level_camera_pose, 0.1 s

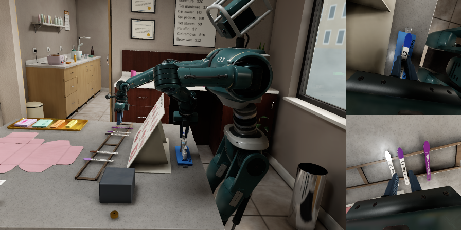R -284 468 1438, -10 100 1, 5 -1 100, 29. L 75 439 1190, -1 96 27, 100 0 4, 12. Base. Camera 547, 1 28 96, 100 -5 0
R429617610490600501505499600029 L519610548499596527600500504012 B500500500

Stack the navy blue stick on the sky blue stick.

R429617609 L519610547499596527600500504000
